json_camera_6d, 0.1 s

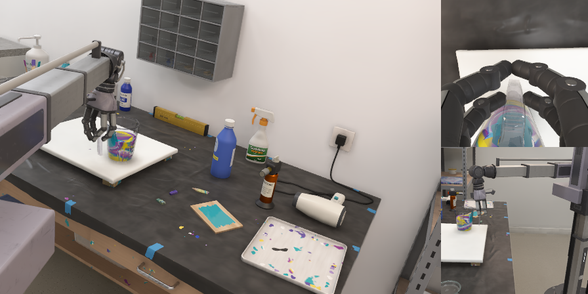R -396 -35 1307, -24 94 26, -86 -33 39, 0, tips 18 -9 146, 18 4 146, -18 16 146, -18 -16 146. Camera 691, 16 -91 -39
{"arm": {"position": [-0.396, -0.035, 1.307], "rotation": [-0.454, 0.124, -0.882, -0.857, -0.332, 0.394], "gripper": 0.000, "thumb": [0.018, -0.009, 0.146], "index": [0.018, 0.004, 0.146], "middle": [-0.018, 0.016, 0.146], "ring": [-0.018, -0.016, 0.146]}}

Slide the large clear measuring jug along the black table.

{"arm": {"position": [-0.385, -0.031, 1.303], "rotation": [-0.372, 0.154, -0.915, -0.901, -0.297, 0.316], "gripper": 0.000, "thumb": [0.018, -0.006, 0.145], "index": [0.018, 0.000, 0.145], "middle": [-0.018, 0.010, 0.144], "ring": [-0.018, -0.011, 0.145]}}
